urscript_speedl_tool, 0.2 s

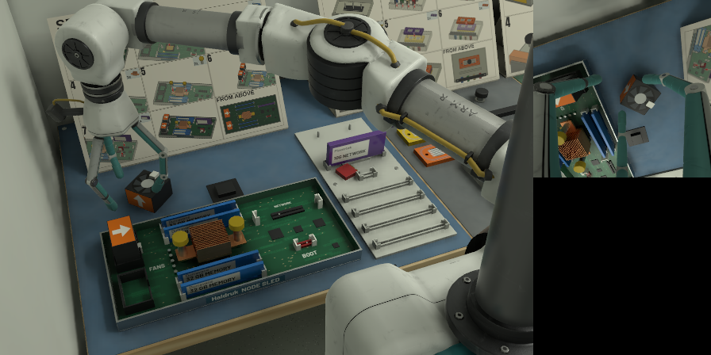R -256 672 735, -1 100 4, 46 -3 89, 76, tips 0 -44 200, 38 22 200, -38 22 200. Camera 1575, -1 66 75, 100 2 0

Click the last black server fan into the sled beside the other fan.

speedl(in_tool([0.002, 0.000, 0.000, 0.00, 0.00, 0.00]), a=5)
rq_move(144)
set_thumb([0.000, 0.000, 0.000])
set_index([0.000, 0.000, 0.000])
set_middle([0.000, 0.000, 0.000])
